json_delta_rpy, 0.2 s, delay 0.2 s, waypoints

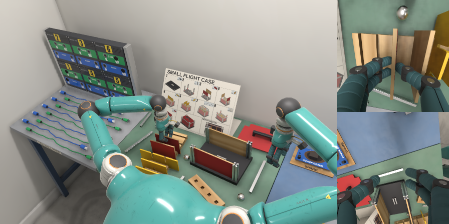R 427 -251 248, 0 0 -100, -97 26 0, 45, tips 0 -32 145, 12 30 147, -12 30 147. L 449 269 101, 9 1 -100, -99 -8 -9, 3, tips 0 12 146, 12 -8 147, -12 -9 147. Base. Camera -337 -371 1124, 60 47 -65, 52 -84 -12

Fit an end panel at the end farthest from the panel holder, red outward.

{"right": {"position": {"x": 0.5, "y": 0.7, "z": 0.0}, "rotation": {"roll": -0.1, "pitch": -0.3, "yaw": 0.8}, "grip": 0.36, "thumb": {"thumb_x": 0.0, "thumb_y": 0.0, "thumb_z": 0.1}, "index": {"index_x": 0.0, "index_y": 0.1, "index_z": -0.1}, "middle": {"middle_x": 0.0, "middle_y": -0.1, "middle_z": 0.1}}, "left": {"position": {"x": 0.1, "y": 0.2, "z": 9.4}, "rotation": {"roll": -0.3, "pitch": -0.4, "yaw": 0.0}, "grip": 0.00, "thumb": {"thumb_x": 0.0, "thumb_y": -27.2, "thumb_z": -15.5}, "index": {"index_x": 0.0, "index_y": 18.3, "index_z": -10.8}, "middle": {"middle_x": 0.0, "middle_y": 19.7, "middle_z": -10.4}}, "base": {"forward": -0.2, "left": 0.4, "turn_left": 0.0}}
